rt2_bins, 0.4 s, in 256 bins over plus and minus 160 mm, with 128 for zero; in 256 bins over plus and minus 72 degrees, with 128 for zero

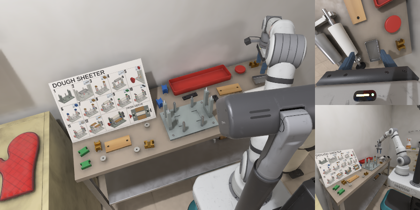R 529 -300 886, 0 0 -100, 94 -33 0, 72. Base. Camera -226 367 1697, 65 -11 -75, -28 -95 -10

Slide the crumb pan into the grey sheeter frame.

0 137 105 83 129 128 144 88 128 128 128
